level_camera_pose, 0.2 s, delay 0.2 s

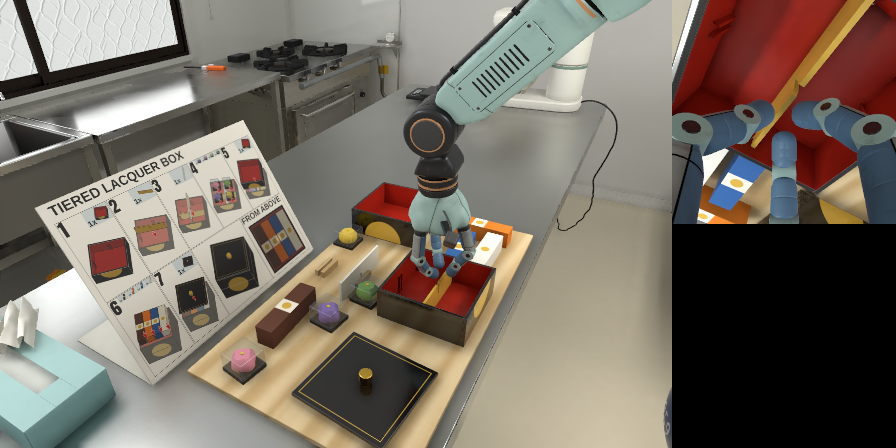R 157 471 659, 10 99 4, -87 7 49, 15, tips 0 -16 147, 13 8 146, -13 8 146. Base. Camera 553, -2 50 87, 100 4 0
R539618415510599504413507549015t500500500i500500500m500500500 B500500500

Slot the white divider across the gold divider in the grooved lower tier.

R532612420508600503414505550030t500493499i507504500m493504500
